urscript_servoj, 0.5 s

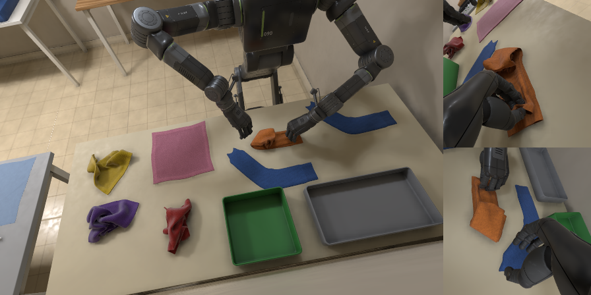R joints 126 57 -146 120 -91 29 -172, 396 -232 136, -8 -10 -99, 66 74 -12, 41, tips 15 19 124, 21 75 125, 4 75 125, -13 75 122, -28 78 109. L joints 53 31 -73 96 78 -57 -35, 404 19 18, 0 1 -100, -2 100 1, 1, tips 16 -40 124, 21 -56 125, 4 -55 124, -13 -58 123, -28 -58 110. Torso joints 324. Base. Camera 920 -312 910, -50 -1 -87, 15 98 -10
servoj([2.2019, 1.0009, -2.5542, 2.0951, -1.5908, 0.5133, -3.0062]) # right
rq_move(145) # right
set_thumb([0.015, 0.019, 0.124]) # right
set_index([0.021, 0.075, 0.125]) # right
set_middle([0.004, 0.075, 0.125]) # right
set_ring([-0.013, 0.075, 0.122]) # right
set_little([-0.028, 0.078, 0.109]) # right
servoj([0.9276, 0.5411, -1.2680, 1.6669, 1.3535, -1.0033, -0.6104]) # left
rq_move(253) # left
set_thumb([0.016, -0.040, 0.124]) # left
set_index([0.021, -0.056, 0.125]) # left
set_middle([0.004, -0.055, 0.124]) # left
set_ring([-0.013, -0.058, 0.123]) # left
set_little([-0.028, -0.058, 0.110]) # left
set_torso([0.324])
set_base([0.000, 0.000, 0.0000])

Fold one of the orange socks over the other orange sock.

servoj([2.2020, 1.0021, -2.5547, 2.0952, -1.5909, 0.5133, -3.0073]) # right
servoj([0.9307, 0.5474, -1.2650, 1.6775, 1.3568, -1.0102, -0.6047]) # left
rq_move(162) # left
set_thumb([0.015, -0.022, 0.124]) # left
set_index([0.021, -0.074, 0.125]) # left
set_middle([0.004, -0.077, 0.125]) # left
set_ring([-0.012, -0.072, 0.121]) # left
set_little([-0.028, -0.074, 0.109]) # left
set_base([0.000, 0.000, -0.0001])
